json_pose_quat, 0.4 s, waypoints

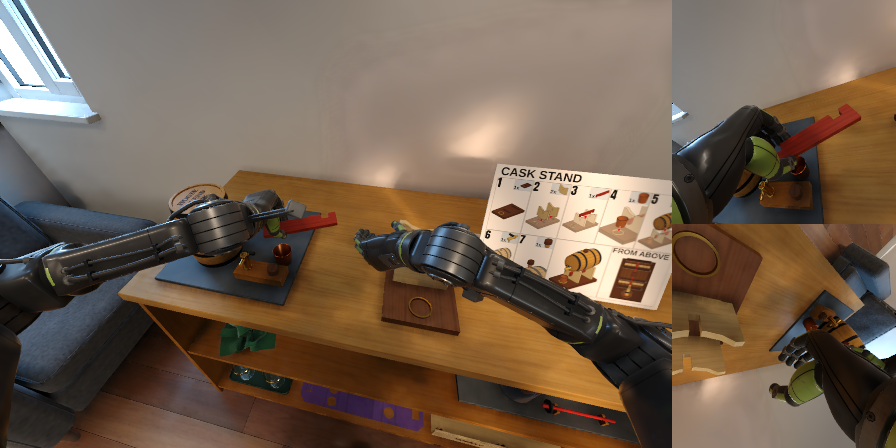R 513 -83 189, 98 -4 -22, -13 69 -71, 38, tips 15 20 125, 21 73 126, 4 73 125, -13 74 122, -28 76 109. L 528 141 190, 34 -18 -92, -93 -17 -31, 24, tips 15 -26 124, 21 -66 126, 4 -66 125, -12 -65 121, -28 -62 110. Base. Head 2 41. Camera 107 4 571, 75 3 -66, 4 -100 0
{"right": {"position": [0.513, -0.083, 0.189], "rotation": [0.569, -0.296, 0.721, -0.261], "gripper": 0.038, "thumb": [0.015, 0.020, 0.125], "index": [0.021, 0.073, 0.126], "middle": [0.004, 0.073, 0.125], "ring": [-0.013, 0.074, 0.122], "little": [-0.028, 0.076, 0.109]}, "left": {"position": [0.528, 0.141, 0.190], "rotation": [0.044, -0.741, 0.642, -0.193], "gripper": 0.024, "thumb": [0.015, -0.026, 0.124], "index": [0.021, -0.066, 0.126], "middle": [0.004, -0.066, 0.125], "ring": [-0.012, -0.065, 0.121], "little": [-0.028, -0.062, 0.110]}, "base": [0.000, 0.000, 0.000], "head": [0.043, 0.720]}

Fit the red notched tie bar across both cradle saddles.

{"right": {"position": [0.511, -0.071, 0.178], "rotation": [0.609, -0.381, 0.619, -0.318], "middle": [0.004, 0.073, 0.126]}, "left": {"position": [0.528, 0.141, 0.191], "rotation": [0.043, -0.742, 0.641, -0.192], "gripper": 0.009, "thumb": [0.016, -0.051, 0.116], "index": [0.020, -0.051, 0.121], "middle": [0.005, -0.060, 0.123], "ring": [-0.012, -0.061, 0.120]}}
